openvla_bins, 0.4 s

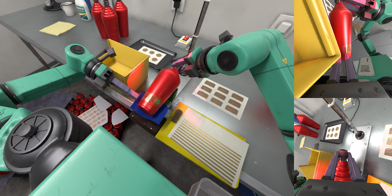R 118 -115 451, -28 -13 95, 70 65 30, 28. L -41 -7 404, 83 56 5, 18 -19 -96, 12. Camera 414, 0 -58 -81

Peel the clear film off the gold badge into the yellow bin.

128 128 128 128 128 128 0 128 128 129 127 131 127 38
